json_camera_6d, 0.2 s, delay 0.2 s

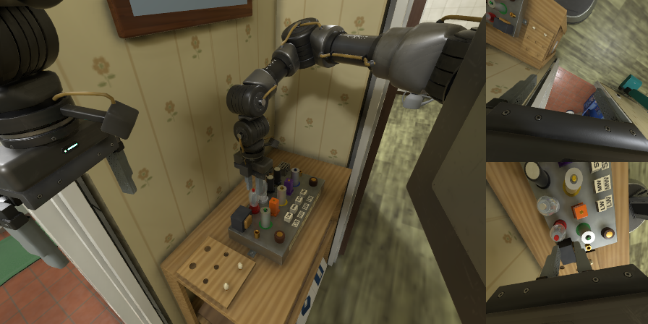R 36 83 737, 6 81 58, 78 32 -54, 27. L -189 70 300, 6 82 58, -28 57 -78, 110. Base. Camera 671, -6 -82 -58
{"right": {"position": [0.036, 0.083, 0.737], "rotation": [0.628, -0.481, 0.612, 0.776, 0.323, -0.542], "gripper": 0.027}, "left": {"position": [-0.189, 0.070, 0.300], "rotation": [0.959, 0.113, -0.261, -0.278, 0.568, -0.775], "gripper": 0.110}, "base": [0.000, 0.000, 0.000]}

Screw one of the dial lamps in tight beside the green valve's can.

{"right": {"position": [0.008, 0.138, 0.690], "rotation": [0.094, -0.577, 0.812, 0.994, 0.009, -0.109], "gripper": 0.027}, "left": {"position": [-0.188, 0.069, 0.300], "rotation": [0.959, 0.113, -0.261, -0.278, 0.568, -0.775], "gripper": 0.110}, "base": [0.000, 0.000, 0.000]}
